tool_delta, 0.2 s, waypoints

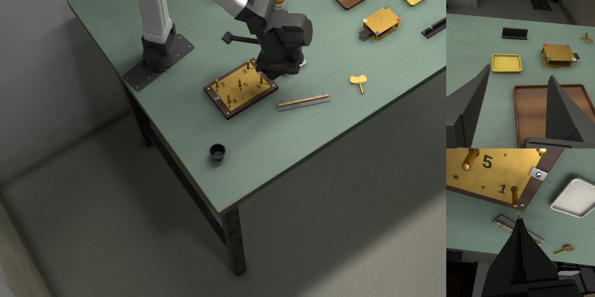R 28 1295 840, 26 96 -11, 36 0 93, 1. L 356 1237 1209, 38 34 -86, -92 3 -39, 75. Camera 1352, -6 89 45, 100 7 0

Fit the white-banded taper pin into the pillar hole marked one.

R502500500500500500499
